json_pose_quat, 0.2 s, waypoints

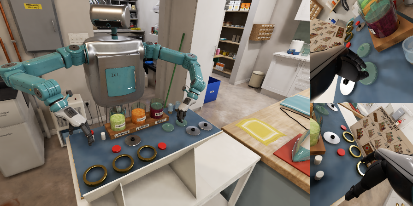R 502 -319 1025, 0 0 -100, 83 56 1, 96, tips 15 -12 123, 21 101 126, 4 106 125. L 509 224 942, 0 0 -100, -33 94 0, 10, tips 15 -34 125, 21 -59 126, 3 -59 126. Base. Camera 1086 -331 1480, -74 46 -49, 51 86 4
{"right": {"position": [0.502, -0.319, 1.025], "rotation": [0.002, 0.468, 0.884, 0.002], "gripper": 0.096, "thumb": [0.015, -0.012, 0.123], "index": [0.021, 0.101, 0.126], "middle": [0.004, 0.106, 0.125]}, "left": {"position": [0.509, 0.224, 0.942], "rotation": [0.002, 0.166, -0.986, 0.000], "gripper": 0.010, "thumb": [0.015, -0.034, 0.125], "index": [0.021, -0.059, 0.126], "middle": [0.003, -0.059, 0.126]}, "base": [0.000, 0.000, 0.000]}

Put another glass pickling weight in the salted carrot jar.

{"right": {"thumb": [0.015, -0.013, 0.123], "index": [0.021, 0.105, 0.124]}, "left": {"position": [0.510, 0.221, 0.953], "gripper": 0.000, "thumb": [0.016, -0.045, 0.122], "index": [0.021, -0.053, 0.124], "middle": [0.004, -0.054, 0.125]}}
